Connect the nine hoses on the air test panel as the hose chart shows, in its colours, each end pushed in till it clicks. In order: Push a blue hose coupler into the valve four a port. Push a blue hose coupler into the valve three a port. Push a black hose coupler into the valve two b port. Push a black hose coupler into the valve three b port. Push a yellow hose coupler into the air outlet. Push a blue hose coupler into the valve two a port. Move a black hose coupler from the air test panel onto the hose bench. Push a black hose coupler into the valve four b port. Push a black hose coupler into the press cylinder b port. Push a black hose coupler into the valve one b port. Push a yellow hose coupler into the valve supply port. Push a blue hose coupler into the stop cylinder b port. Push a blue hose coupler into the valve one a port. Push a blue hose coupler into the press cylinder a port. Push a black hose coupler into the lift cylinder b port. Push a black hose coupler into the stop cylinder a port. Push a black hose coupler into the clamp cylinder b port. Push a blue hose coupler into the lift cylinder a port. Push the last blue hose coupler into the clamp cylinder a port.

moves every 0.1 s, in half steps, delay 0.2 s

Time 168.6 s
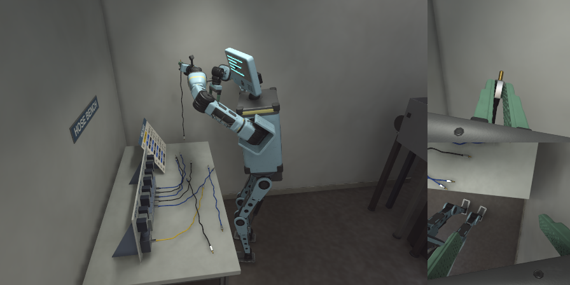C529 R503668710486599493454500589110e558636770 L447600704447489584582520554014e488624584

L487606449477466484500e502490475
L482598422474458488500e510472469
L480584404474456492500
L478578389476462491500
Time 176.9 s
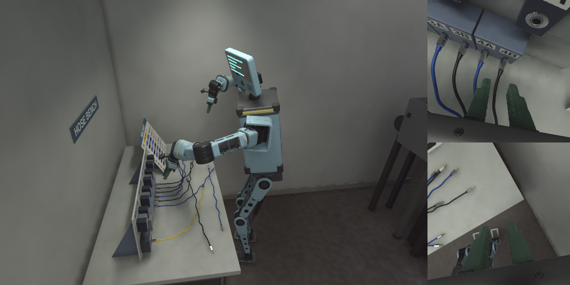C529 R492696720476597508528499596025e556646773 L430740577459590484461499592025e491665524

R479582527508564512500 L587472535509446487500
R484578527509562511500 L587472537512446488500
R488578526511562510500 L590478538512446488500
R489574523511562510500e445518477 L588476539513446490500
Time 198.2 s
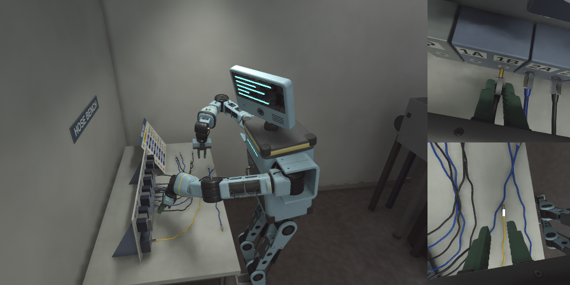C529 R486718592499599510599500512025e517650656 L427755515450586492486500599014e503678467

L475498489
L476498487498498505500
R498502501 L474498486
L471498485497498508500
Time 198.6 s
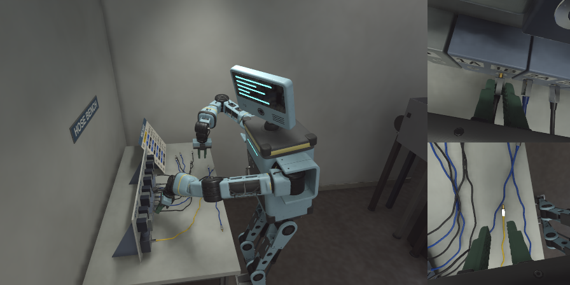C529 R486717592499599510599500512025e517650656 L425755514449586493485500599014e503678468

hold
L481498487498498505500
L492498493499500503500
L502500499500500500500
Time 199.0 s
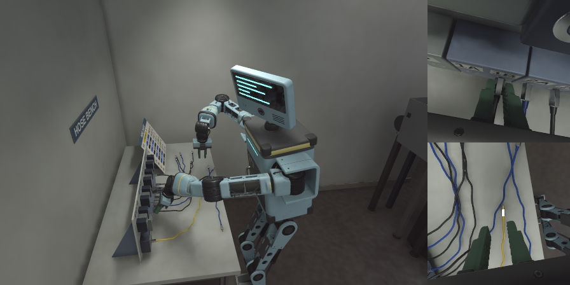C529 R486717592498599510599500513025e517650657 L424755514448585492485500599014e503679469

L504500500499500498500
L504500500
L504500500
hold
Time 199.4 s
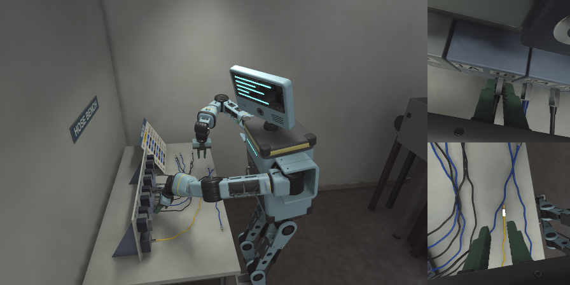C529 R485718592499599510599500513025e517650656 L424755514449586493486500599014e503678468

L500500500500500500500
hold
hold
hold
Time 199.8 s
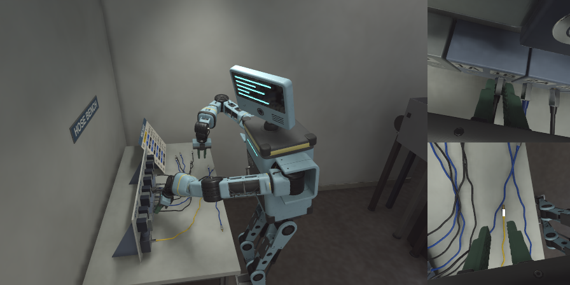C529 R486718592499599510599500513025e517650656 L424755514449586493486500599014e503678469

R498510496 L504498500500500500511
R498522492503502501500 L507496501
R500538485510506502500 L512486501
R499552478516508501500 L517474499501498497500
R496562478522512501500 L532460494501490497500
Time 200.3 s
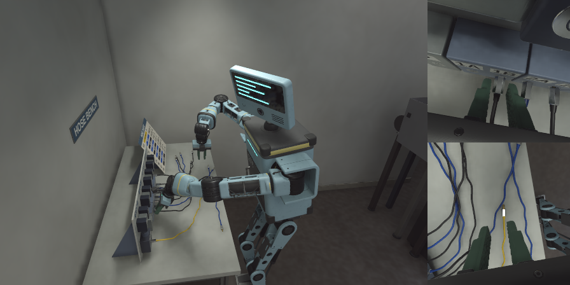C529 R485721591498599512599500511025e513651654 L425755515449586492486500599025e503677467

R496564478525514502500 L548446485502480495500
R499566478525514502500e432514419 L565442470503468492500
R499566478525514502500 L580446454505456487500
R498566481524514500500 L590456441507448486500
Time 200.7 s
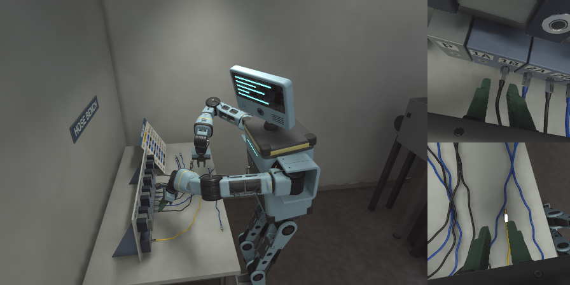C529 R485735586500596528600499502025e498653639 L433745512452587488476500597025e502668459

R499562483524512500500 L592462436509444485500
R500556487520508500500 L599468432511444486500
R500548491513506500500 L603468433512444488500
R500534496506504499500 L604470434510444489500
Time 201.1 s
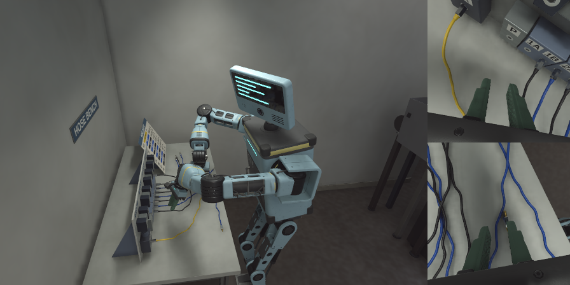C529 R485749582504589546600500493025e488661622 L453735500468592478441498581025e504660444

R501520497502502499500 L605470436512444488500
R499508498 L605472436513444490500e543482416
L602474435514444491500e549482416
L600474436516444491500
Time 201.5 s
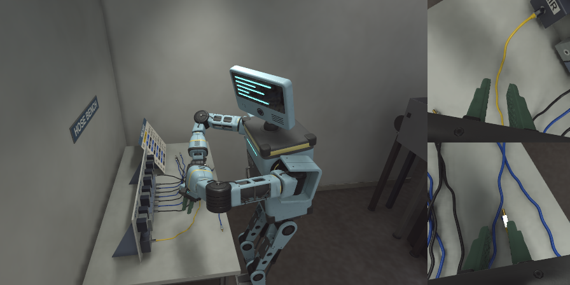C529 R485755581505587549599500490025e487665618 L475729486484596477414498551025e511657426

L600478439516444492500
L591476440514450496500
L586478443512456497500
L566484456509468496500
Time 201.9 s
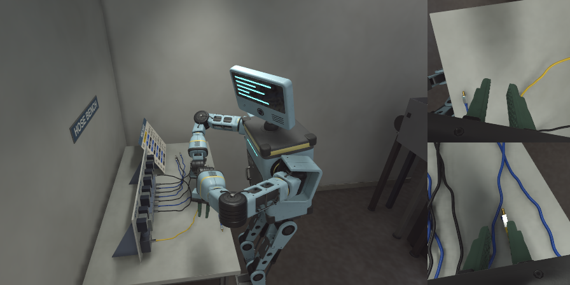C529 R485755581505587549600500490025e487665619 L496723472496599484401498513025e526655407

L545488473505480497500
L521494488504490498500
hold
hold
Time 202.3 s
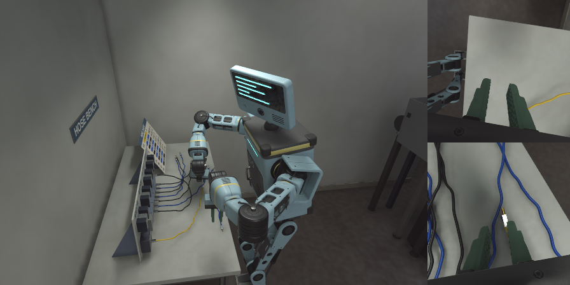C529 R485755581505587549600500490025e487665619 L509720464500600490400499492025e536655398

hold
R503508503500500500497
R507518506
R510532508500498500500
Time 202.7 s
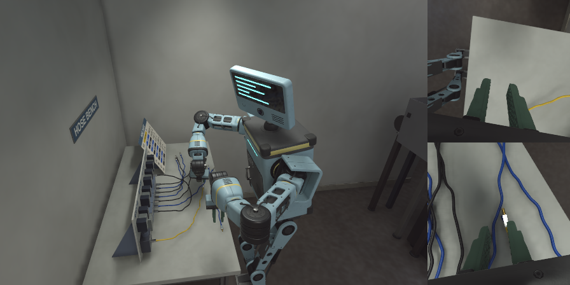C529 R485756581505587549600500490022e487665619 L509720464501600490400500492025e536655398

R512540512501496502500e503530503
R512542512e507540510
R509536509e506536508
R506532508
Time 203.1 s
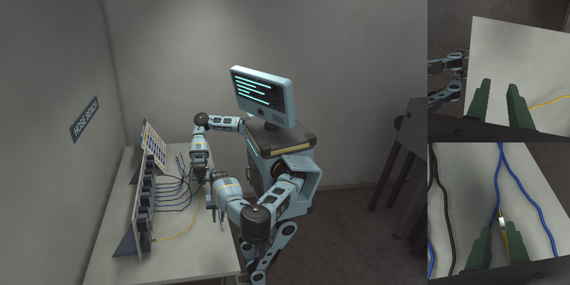C529 R487763583504587550600500492022e487671620 L509720464501600490400500492025e536655398

R501526506
R499520503
R500512500
R501506502
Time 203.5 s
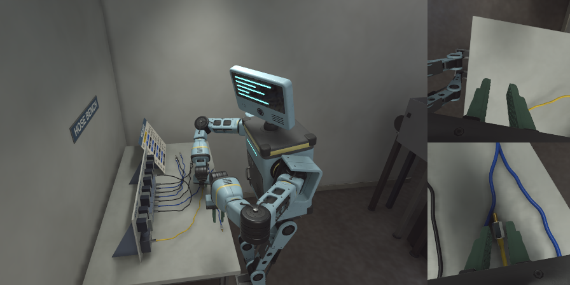C529 R488769585504587550600500492022e488675620 L509720464501600490400500492025e536655398

R500502500500500500479
hold
R497500499
hold
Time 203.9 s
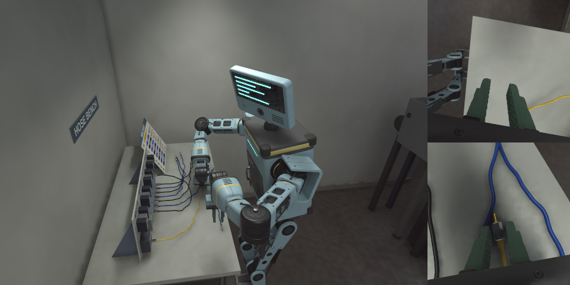C529 R488770585504587550600500492014e488676619 L509720464501600490400500492025e536655398

R498500501
hold
hold
hold
hold
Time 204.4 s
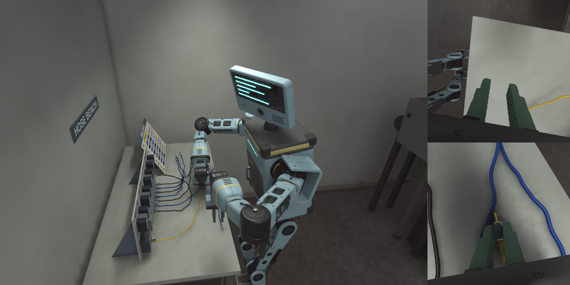C529 R488770585504587550600500492014e488676619 L509720464501600490400500492025e536655398

R497490499500498500500
R495476498500494500500
R488452497500488500500
R480430494498480501500
R466410485496472502500
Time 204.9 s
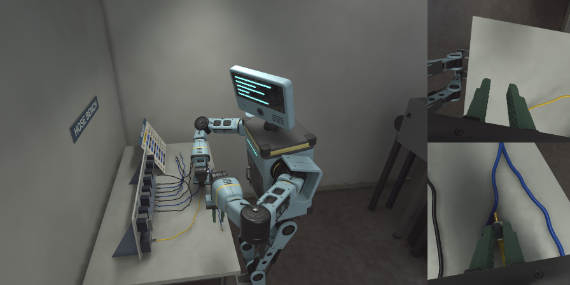C529 R487767585502587550600500495014e488672621 L509720464501600490400500492025e536655398

R455398474497466499500
R449396462497462499500e498428492
R447400447496460502500e497432479
R449406431496460502500e495440469
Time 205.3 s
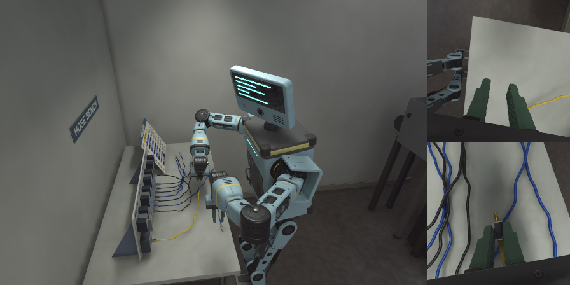C529 R479746580491588547598501518014e488658622 L509720464501600490400500492025e536655398

R451412421496462500500e494448459
R453418412496462500500
R456422404496462500500
R459432398497464499500
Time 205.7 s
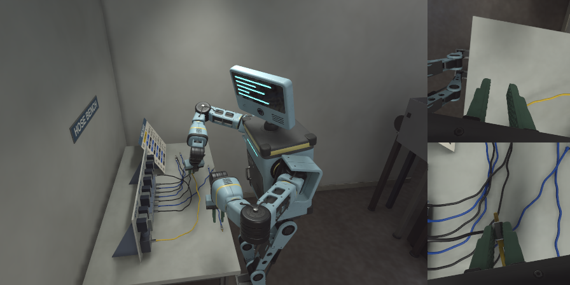C529 R466724562476589538587503549014e487646613 L509720464501600490400500492025e536655398

R460436393498466501500
R462442390496466502500
R465448386496466500500
R466454383497468499500
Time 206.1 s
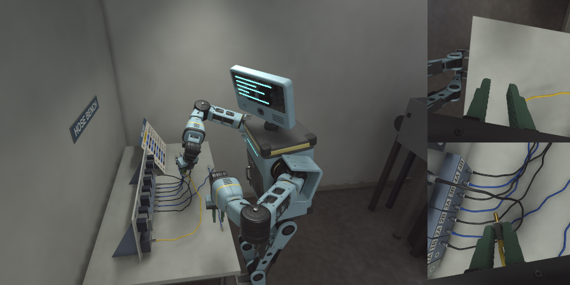C529 R457710540468590529571503570014e485641598 L509720464501600490400500492025e536655398

R469458380498466501500
R472468376498466501500
R473476374499466503500
R475488373499464503500
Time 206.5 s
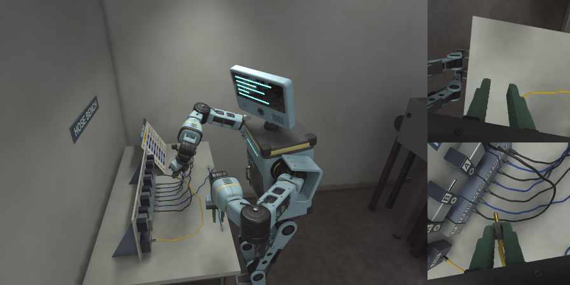C529 R451702517463591520555504584014e486640578 L509720464501600490400500492025e536655398

R475504375501462502500
R480528384502460504500
R484554397501458506500
R485582430501460506500
